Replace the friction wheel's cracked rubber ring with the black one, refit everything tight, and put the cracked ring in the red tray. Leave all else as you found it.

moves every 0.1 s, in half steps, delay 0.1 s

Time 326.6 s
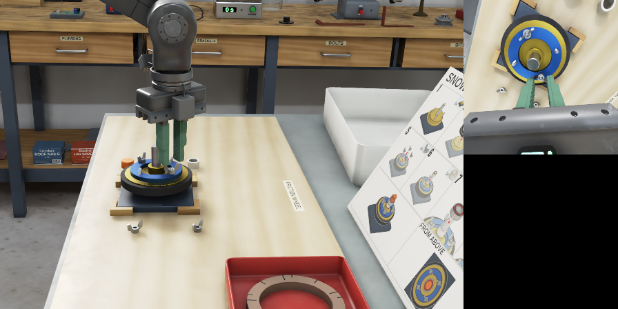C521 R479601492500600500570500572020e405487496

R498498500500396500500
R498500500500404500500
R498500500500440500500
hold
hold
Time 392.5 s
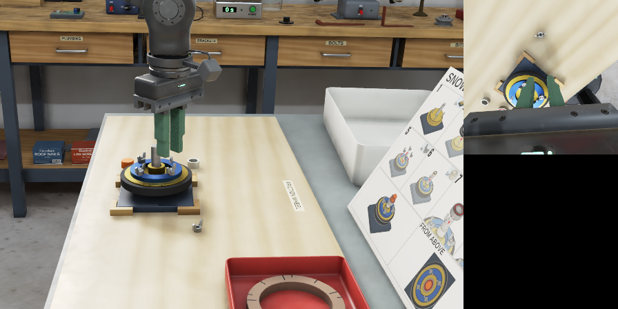C521 R481592478500600500447500415020e403485490

R523500478500406498500
R523502478500406498500
R523506478498406500500
R523514478498406500500
R523526478500408500500
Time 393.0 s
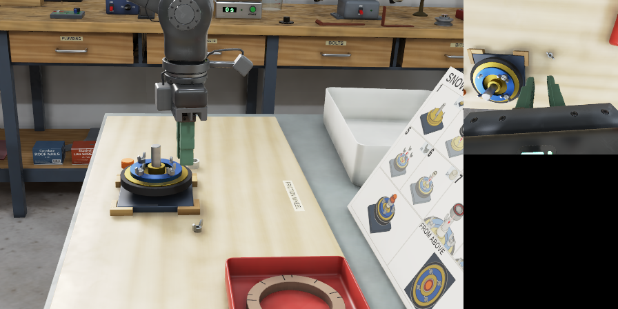C521 R487593472500600500532500405020e409488488

R520550482500418500500
R515570485500432498500
R508572491500460498500
R501560496500486500500
R498534500
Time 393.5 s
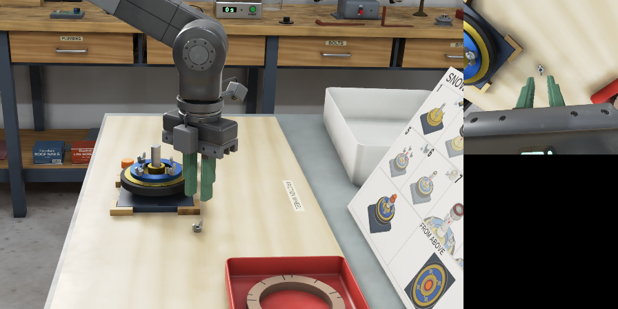C521 R493605467500600500583500445020e419495486

hold
hold
hold
R498498502500486498500
R498496502500472498500
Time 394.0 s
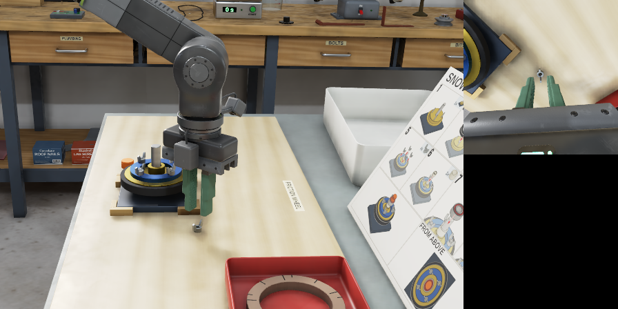C521 R493612467500600500585500447020e421497486

R498496502498468500500
R498498502498466500500
R498500502500466500500
R498498500500470500500
R498498500500482500500
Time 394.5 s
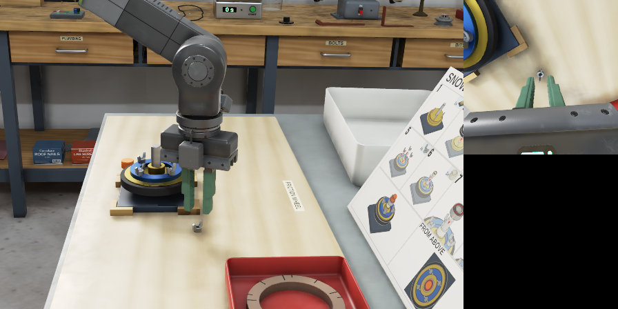C521 R493611467500600500596500474020e421497486

hold
hold
R498516500500500500500
R498532500
R498538500
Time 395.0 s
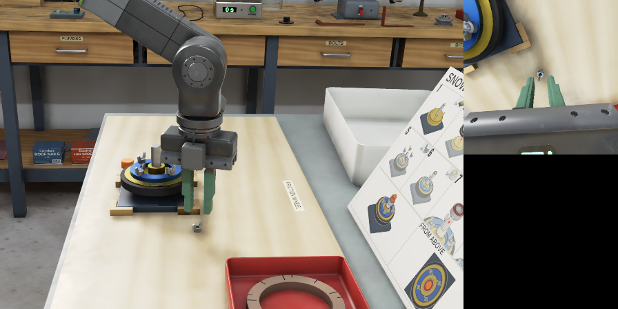C521 R493613467500600500598500482020e422497486

R498534502
R496522501
R498508500
hold
hold
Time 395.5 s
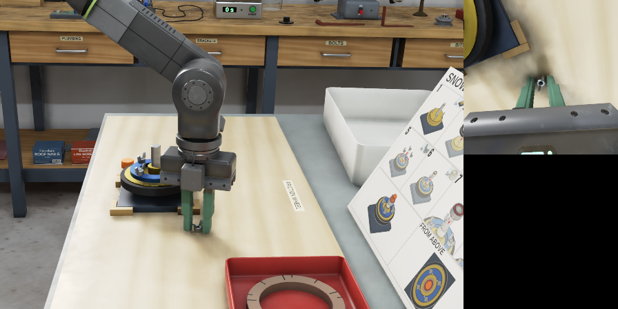C521 R492620467500600500598500482020e425500486

R498500502500500500480
hold
hold
hold
hold
hold
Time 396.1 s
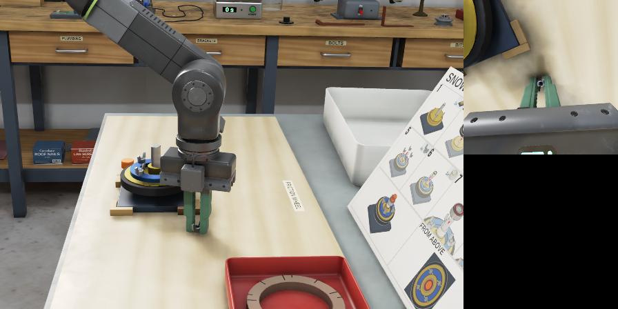C521 R492621467500600500598500482011e425500486

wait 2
R500486500
R498476500
R498474500
R498472500
R500456502
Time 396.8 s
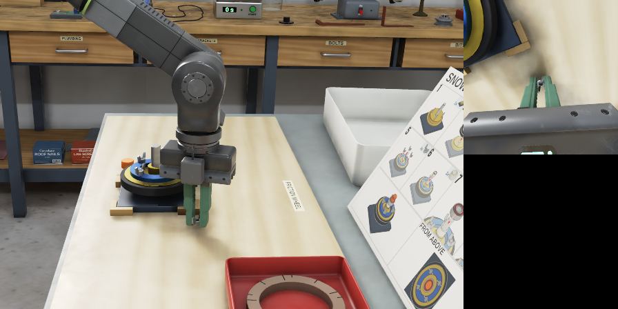C521 R492617467500600500598500482011e424499486

R497436504500498500500
R494416509500488500500
R490408520500472500500
R483424541500444500500
R478450559500420500500
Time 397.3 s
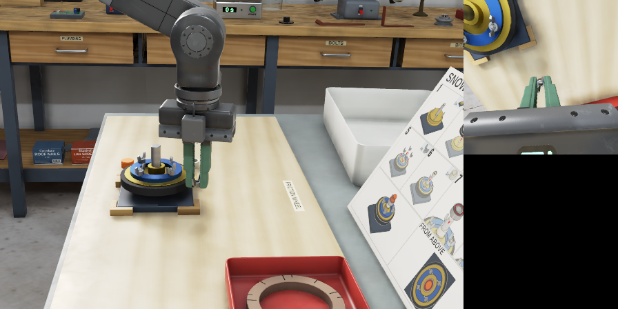C521 R492599469501600500600499492011e414492487

R474474566500410502500
R472488568500408500500
R472498568502406500500
R472498566502406500500
R474500566500408500500
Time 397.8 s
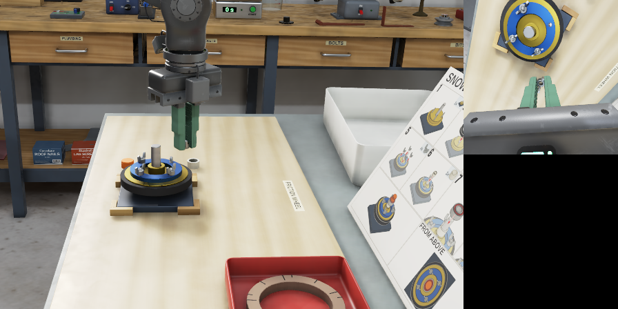C521 R486592485500600500579500561011e405486494

R474500566500408500500
R472512564502410500500
R476526556502420500500
R485542534500452500500
R494550511500484500500
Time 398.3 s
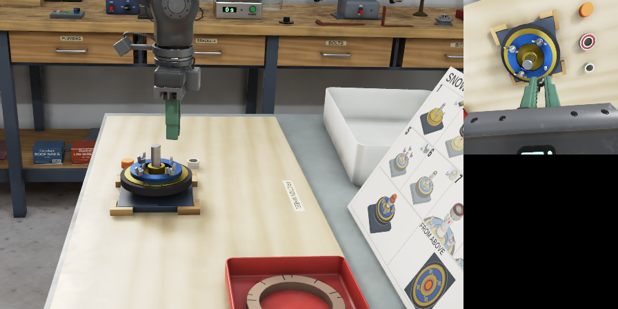C521 R478595504500600500498500600011e401485500

R498534500
hold
hold
hold
R498504500
